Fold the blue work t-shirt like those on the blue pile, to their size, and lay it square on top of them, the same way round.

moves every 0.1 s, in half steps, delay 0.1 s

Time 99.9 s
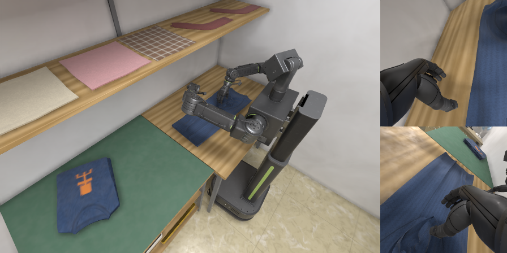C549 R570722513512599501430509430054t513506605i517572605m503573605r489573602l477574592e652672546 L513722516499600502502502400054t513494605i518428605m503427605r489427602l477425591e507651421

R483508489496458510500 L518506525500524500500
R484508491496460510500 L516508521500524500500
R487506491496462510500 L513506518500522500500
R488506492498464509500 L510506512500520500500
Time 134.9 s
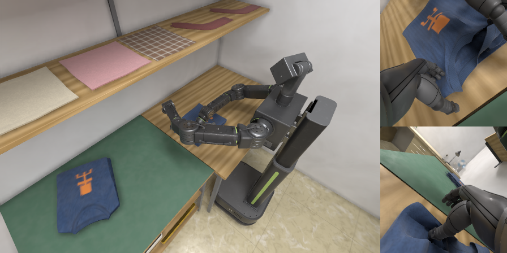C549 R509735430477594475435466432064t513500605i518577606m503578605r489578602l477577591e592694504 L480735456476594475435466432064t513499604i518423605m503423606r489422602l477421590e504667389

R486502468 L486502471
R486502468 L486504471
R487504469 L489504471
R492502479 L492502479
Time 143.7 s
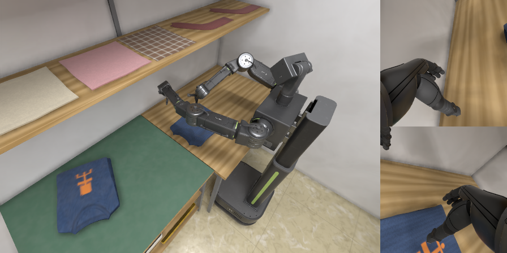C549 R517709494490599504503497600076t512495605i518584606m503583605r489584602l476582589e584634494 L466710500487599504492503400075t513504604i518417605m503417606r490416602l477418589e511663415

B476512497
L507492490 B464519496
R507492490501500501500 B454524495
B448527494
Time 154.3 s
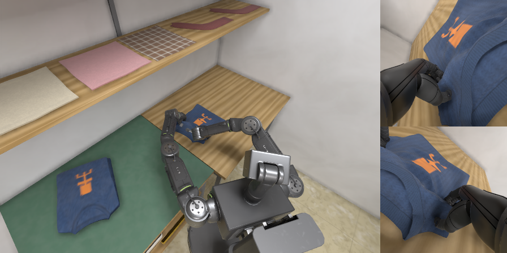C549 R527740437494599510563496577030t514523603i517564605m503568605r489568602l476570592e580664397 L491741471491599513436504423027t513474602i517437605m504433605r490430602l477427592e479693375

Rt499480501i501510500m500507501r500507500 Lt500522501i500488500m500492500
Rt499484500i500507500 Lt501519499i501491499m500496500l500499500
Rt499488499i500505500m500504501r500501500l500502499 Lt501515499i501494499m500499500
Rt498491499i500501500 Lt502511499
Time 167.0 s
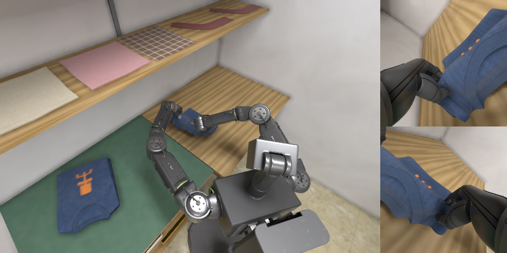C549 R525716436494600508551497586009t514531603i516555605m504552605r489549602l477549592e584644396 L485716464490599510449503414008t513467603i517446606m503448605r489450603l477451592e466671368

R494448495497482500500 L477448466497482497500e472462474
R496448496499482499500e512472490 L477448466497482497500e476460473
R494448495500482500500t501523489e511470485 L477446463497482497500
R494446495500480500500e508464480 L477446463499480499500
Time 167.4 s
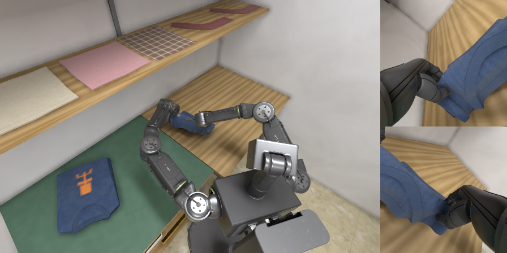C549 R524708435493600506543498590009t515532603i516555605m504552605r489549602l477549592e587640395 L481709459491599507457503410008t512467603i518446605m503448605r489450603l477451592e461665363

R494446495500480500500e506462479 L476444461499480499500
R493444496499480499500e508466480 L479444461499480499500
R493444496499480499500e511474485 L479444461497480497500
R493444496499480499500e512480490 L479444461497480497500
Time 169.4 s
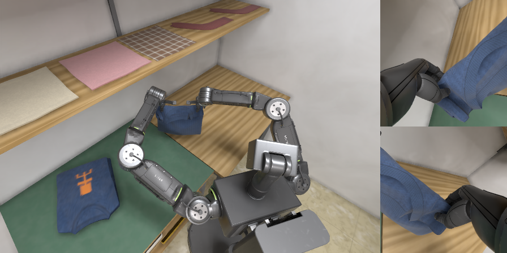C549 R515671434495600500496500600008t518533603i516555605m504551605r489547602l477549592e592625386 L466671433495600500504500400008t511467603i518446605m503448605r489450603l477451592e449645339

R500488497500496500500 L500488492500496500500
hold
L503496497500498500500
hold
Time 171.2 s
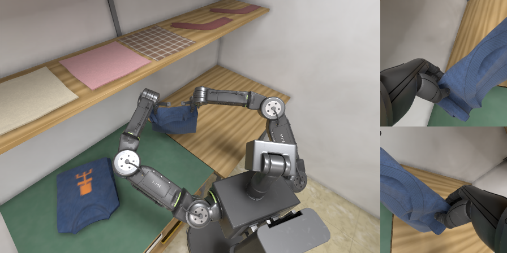C549 R505670429495600500486500599007t518533603i516555605m504551605r489547602l477549592e586625386 L456669424495600499514500401008t511467603i518446605m503448605r489450603l477451592e446644331

B497507569
B497507570
B497506566
B497505557
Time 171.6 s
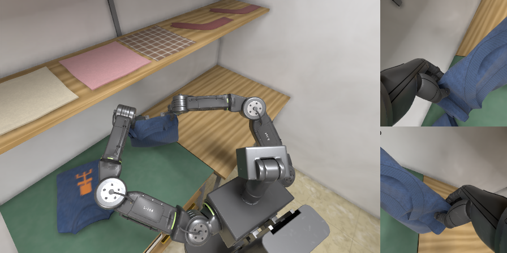C549 R478670412495600499467500594007t519533603i516555605m504551604r489547601l477549592e567625387 L431670397496600498533500406007t511467603i518446605m503448605r489450603l477451592e440644306

B498505543
B499503527
Rt497521490 B499502511
B499506502
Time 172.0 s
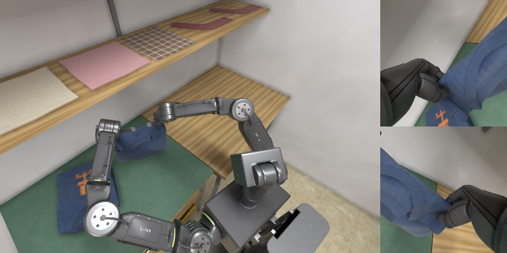C549 R465669400496600498457500590007t519533603i516555605m504551604r489546601l477549592e555625385 L420669380496600498544500410007t510467603i518446605m503448605r489450603l477451592e439644288

B498516500
B498526502
B496536504
B495544505
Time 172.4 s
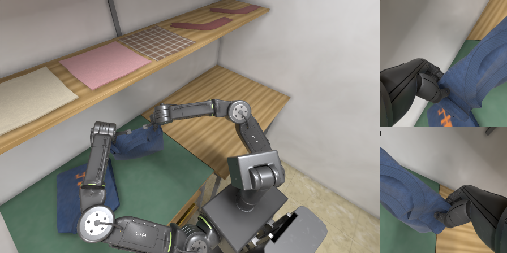C549 R460669396495600498456500590007t519534603i516555605m504551604r489546601l477549592e550625381 L415669375495600497544500410007t510467603i518446605m503448605r489450603l477451592e435644283

B494551505
B494557506
B494561506
B493563507
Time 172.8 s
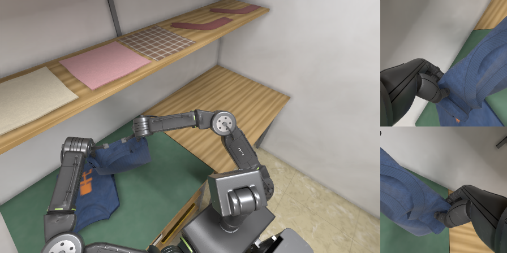C549 R441669378495600498455500589006t519534603i516555605m504551604r489546601l477549592e533625366 L397669357496600497546500411007t510467603i518446605m503448605r489450603l477451592e420644267

B493564507
B493563507
B494560506
B494556506
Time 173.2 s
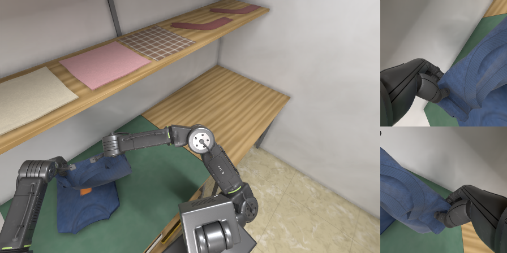C549 R420670357496600498453500588006t519534603i516555605m504551604r489546601l477549592e512625347 L376670335496600497547500412007t510467603i518446605m503448605r489450603l477451592e401644246

B495550505
B495543504
B496534503
B497524503
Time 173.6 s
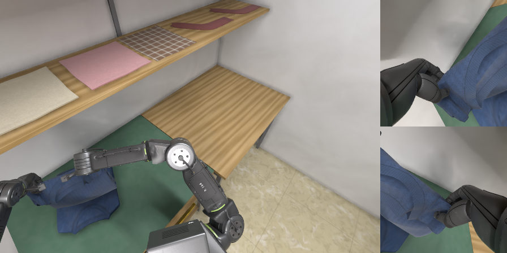C549 R404670341496600498452500588006t519534603i516555605m504551604r489546601l477549592e496625332 L360670319496600497548500413007t510467603i518446605m503448605r489450603l477451592e386644229

B499514502
hold
R506498503
hold
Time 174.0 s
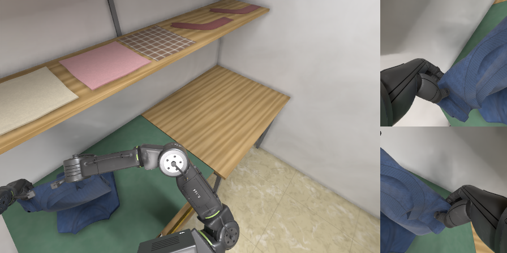C549 R400670338496600498452500588006t519534603i516555605m504551604r489546601l477549592e491625327 L357670315496600497549500413007t510467603i518446605m503448605r489450603l477451592e382644224

hold
hold
hold
hold
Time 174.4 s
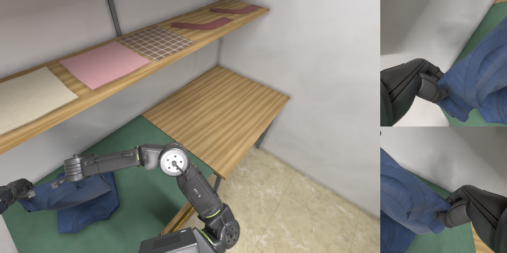C549 R400669337496600498452500588006t519534603i516555605m504551604r489546601l477549592e490625327 L357669315496600497549500413007t510467603i518446605m503448605r489450603l477451592e382644223

hold
hold
hold
hold
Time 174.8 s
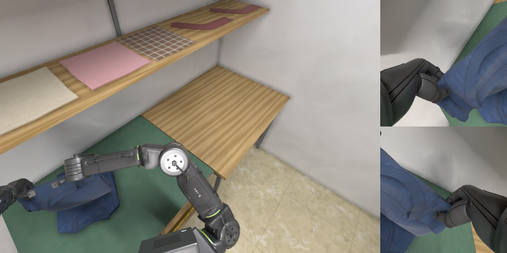C549 R401669338496600498452500588006t519534603i516555605m504551604r489546601l477549592e490625327 L357670315496600497549500413007t510467603i518446605m503448605r489450603l477451592e382644223

hold
hold
hold
hold
hold
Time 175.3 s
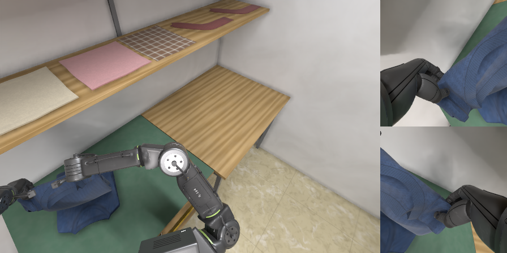C549 R401669338496600498452500588006t519534603i516555605m504551604r489546601l477549592e490625327 L357670315496600497549500413007t510467603i518446605m503448605r489450603l477451592e382644223

hold
R500500508501500501500 L498498509503500503500
R496500516504498504500 L492498517504500504500
R493500526507498504500 L488500527509500505500
R489500533509498505500 L486500533509500505500
R486500539510500507500 L485500537512500505500
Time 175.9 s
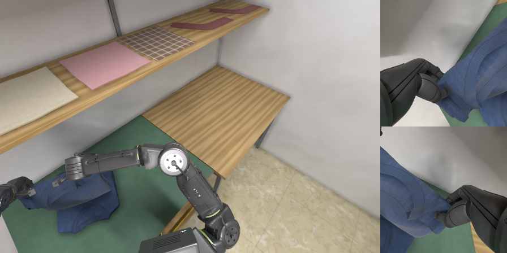C549 R399670340494600500451497587006t520534603i516555605m504551604r489546601l477549592e490625327 L355670318494600500549503413007t510467603i518446605m503448605r489450603l477451592e382644225

R483502542513500507500 L483500542513500507500
R481500545514500508500 L481500545514500508500
R481500548514500508500 L481500548516498509500
R478502550516500509500 L478500550516498509500
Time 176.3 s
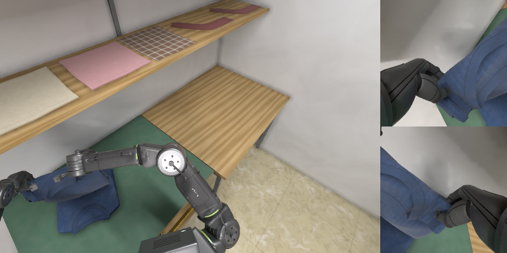C549 R396670347491599507451490587006t520534603i516555606m504551604r489546601l477549592e489627328 L351670324491599506548510413007t510467603i518446605m503448605r489450603l477451592e381645229

R478502553516500509500 L478500553517500508500
R477502555517500508500e479532511 L477502555517500508500e504510539
R477502555517500508500e479538516 L477502555517500508500e506510541
R475500556519500509500e478544521 L475502556519500509500e507510542
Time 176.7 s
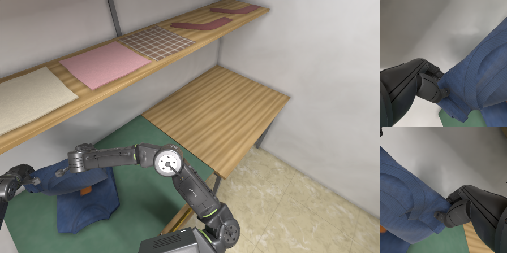C549 R391670356487598515452481585006t520534603i516555606m504551604r489546601l477549592e486630329 L347670333487598514548519414007t511467603i518446605m503448605r489450603l477451592e382647234

R477502558517500511500e478546521 L475500556517500511500
R477502558517500511500e478548518 L477500555517500511500
R478502556516500509500e477550517 L477500555517498511500
R478502553516500509500e477550514 L478500553519498509500
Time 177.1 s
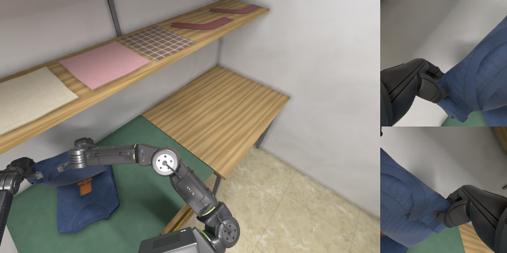C549 R387671365482596523453471583006t520535603i516555606m504551605r489546601l477549592e483637332 L343671342482596523547529416007t511467603i518446605m503448605r489450603l477451592e383648241

R478502550516500509500e476550511 L478502550517500508500
R479502549516500509500i501483494e476548508 L479500549517500508500
R481502548516500509500e475550507 L481502548514500508500
R482502543514500508500e475548501 L482500543514500508500
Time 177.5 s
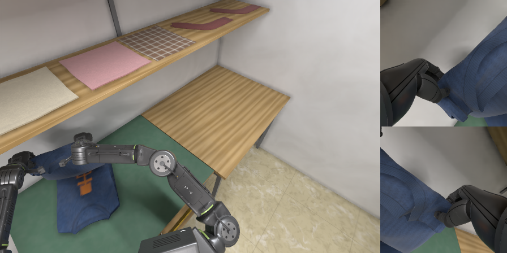C549 R383671373478593531454463581006t520535603i516555606m504551605r489546601l477549592e480644334 L338671351478593531545538419007t511467603i518446605m503448605r489450603l477451592e384651248

R485502540513500507500e474546498 L483500539513498507500
R487502535512502505500e477540492 L486498536513500507500
R491500530512502505500e479534494 L489500530510500507500
R495500520 L494500519
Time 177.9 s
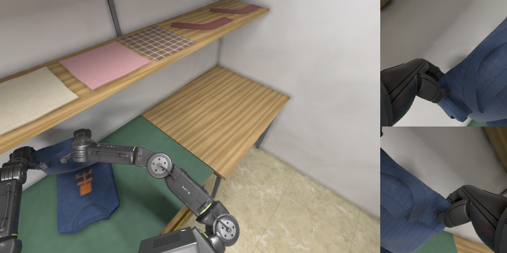C549 R379671380475590536456456578006t520535602i516555606m504551605r489546601l477549592e477650334 L335671357475590537544544422007t511467603i518446605m503448605r489450603l477451592e386654255

hold
hold
hold
hold
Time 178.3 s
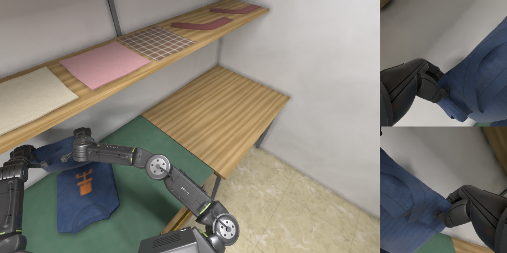C549 R378672382474588539456453577006t520535602i516555606m504551605r489546601l477549592e475653334 L334672359474588539543546423007t511467602i518446605m503448605r489450603l477451592e388656257

hold
hold
hold
hold
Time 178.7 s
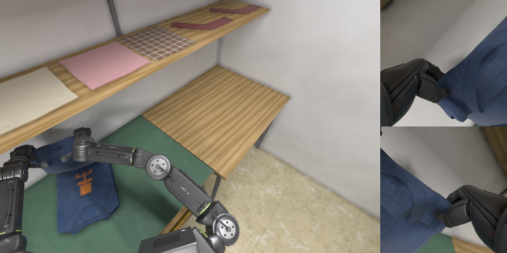C549 R378672382474588539457453577006t520535602i516555606m504551605r489546601l477549592e475653334 L334672359474588539543547423007t511467602i518446605m503448605r489450603l477451592e388656258

hold
hold
hold
R503500506507500504500 L503498508509500502500
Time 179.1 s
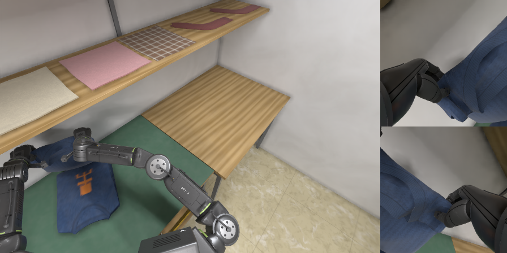C549 R378672382474588539457453577006t520535602i516555606m504551605r489546601l477549592e475653334 L334672359474588539543547423007t511467602i518446605m503448605r489450603l477451592e388656258

R502502515514502508500e500522508 L502500518516502506500
R501504523519502512500e501528514 L500502524522502509500
R500506524520502510500e500532511 L501504525520502510500
R499506521519500509500e499528510 L501506523519500509500
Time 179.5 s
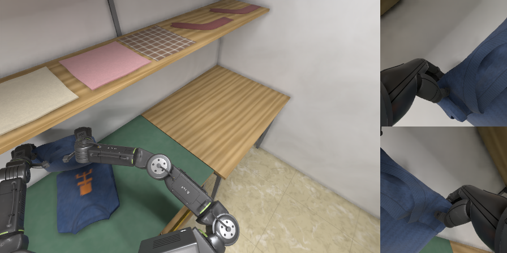C549 R378672385471585545459447574006t520535602i516556606m504551605r489546601l477549592e475655335 L333672362472585545541553426007t511466602i518446605m503448605r489450603l477451592e388657258

R501506517517500508500e499526507 L502506518517500508500
R503506514514500508500e500522508 L503508514514500508500
R503508511510500507500e497522506 L505508510512500505500
R503510508509500505500e499518504 L505508507
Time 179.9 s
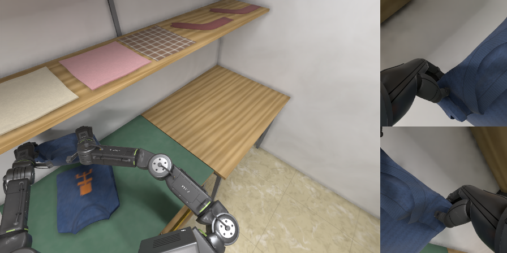C549 R377673388468579552462439569006t520535602i516556606m504551605r489546601l477549592e476658337 L332673366468579552538561431007t511466602i518446605m503448605r489450603l477451592e388659259

R503512506e496518502 L504510504506500503500
R504514504 L504514501
R503516503 L504516501
R504518501501500501500 L506518500
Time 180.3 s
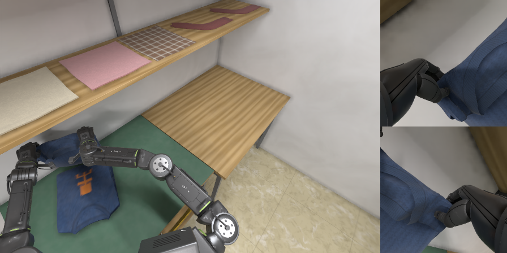C549 R377675389467577554463436567006t520535602i516556606m504551605r489546601l477549592e476660338 L332675367467577555538564433007t511466602i518446605m503448605r489450603l477451592e388661260

R504520501 L506520500501500501500
R507520495 L508520494
R508518491499500499500 L508520488499500499500
R512518484494502497500 L512518481496500499500
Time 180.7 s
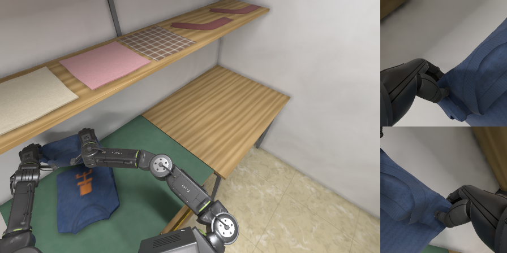C549 R377679389466577554463436567006t520535602i516556606m504551605r489546601l477549592e477662339 L332678367467577555537564433007t512466602i518446605m503448605r489450603l477451592e387662260

R513520477493500496500 L515520475493500496500
R516520474490500496500 L517520470490500496500
R516522471488500495500 L518522468488500495500
R517524470487500493500 L518524468487500493500
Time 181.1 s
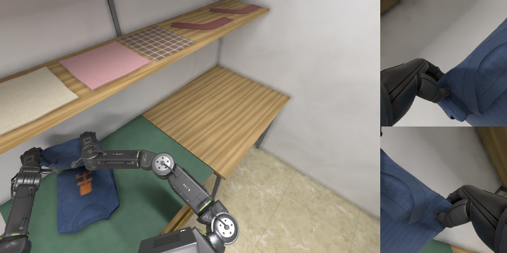C549 R378682386468580551462439570006t520535602i516556606m504551605r489546601l477549592e478662340 L334682364468579552538561430007t512466602i518446605m503448605r489450603l477451592e385662256

R517526470487500493500 L518526468487500493500
R517526470487500493500 L518526468486500492500
R516528468486500492500 L520528467486500492500
R517528467486500492500 L518528465486500492500
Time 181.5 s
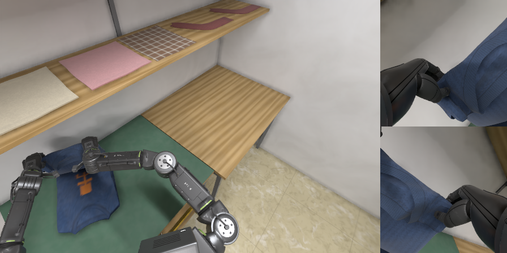C549 R381686381471584546460446574006t520535602i516556606m504551605r489546601l477549592e480663342 L336686359471584546541554426007t512466602i518446605m503448605r489450603l477451592e383661251

R518530465483500492500 L520530464484500494500
R518530465483500492500 L520530464483500492500e494492480
R517530467483500492500 L518530465483500492500
R513520474 L513522474487500493500i499515495
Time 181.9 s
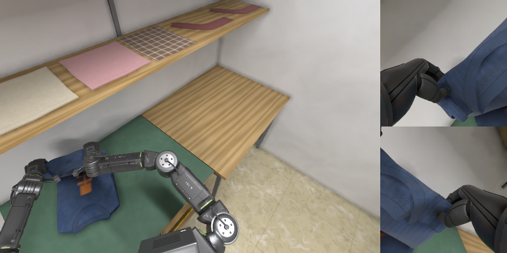C549 R383692376475589538457454578006t520535602i516555606m504551605r489546601l477549592e481664344 L339691354475589539543546422007t512466603i518447605m503448605r489450603l477451592e381661247

L509512484
hold
hold
Lt504479490
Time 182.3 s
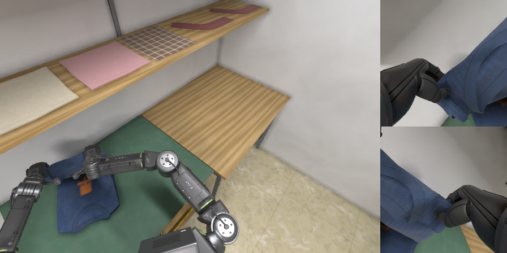C549 R384694373476591535456458580006t520535603i516555606m504551605r489546601l477549592e482664344 L340694351477591535544542420007t512467603i518447605m503448605r489450603l477451592e381660245

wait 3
R509510490493500496500 L508508488494500497500
R513520480487500493500e500500500 L512518478488500495500
R516526471484502491500 L514524470483500492500
R517528470481502491500 L516528468481500491500
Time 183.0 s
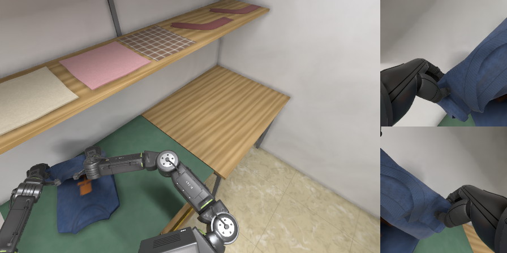C549 R385696372478593531456462581006t520535603i516555606m504551605r489546601l477549592e482665344 L341696349478592532544538419007t512467603i518447605m503448605r489450603l477451592e380660244

R517528467481500491500 L516528468481500491500
R517530470481500491500e500502500 L516528468481500491500
R516528471480500490500e498492496 L517528470480500490500
R516528471480500490500e500484494 L517528470478500491500i499515495r500503499
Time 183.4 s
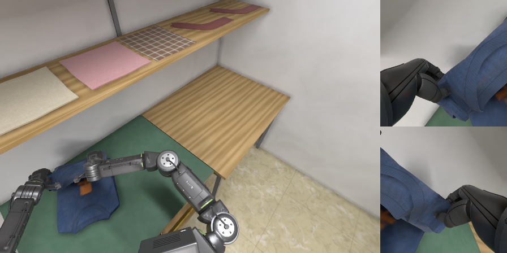C549 R387701366483596522454473585006t520534603i516555606m504551605r489546601l477549592e482665345 L343701344483596522546528416006t512467603i518447605m503448605r489450603l477451592e380660242

R516526471480500490500m500494498e495484493 L516528471478500491500
R516526471478500491500e498490496 L516526471478500491500l500501500
R516526471477500490500e497492494 L514526473478500488500m501507498
R516526474477500490500t497521490e497492494 L514526473477500490500
